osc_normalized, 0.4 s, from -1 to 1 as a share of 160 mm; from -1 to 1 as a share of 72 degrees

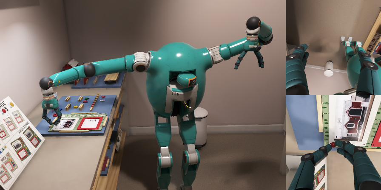R 221 -777 69, -1 0 -100, 7 100 0, 9, tips 0 -12 145, 12 12 145, -12 17 146. L 269 348 335, 0 0 -100, 0 -100 0, 126, tips 0 75 145, 12 -74 147, -12 -74 147. Base. Camera 1666 -434 745, -93 11 -35, 13 99 -3

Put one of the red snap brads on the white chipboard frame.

[0.054, -0.055, -0.054, 0.000, 0.000, 0.000, 1.00, 0.000, 0.000, 0.000, 0.000, 0.000, 0.000, 0.000, 0.000, 0.000, 0.000, 0.000, 0.000, 0.000, 0.000, 0.000, -1.00, 0.000, 0.000, 0.000, 0.000, 0.000, 0.000, 0.000, 0.000, 0.000, 0.000, 0.000, 0.000]
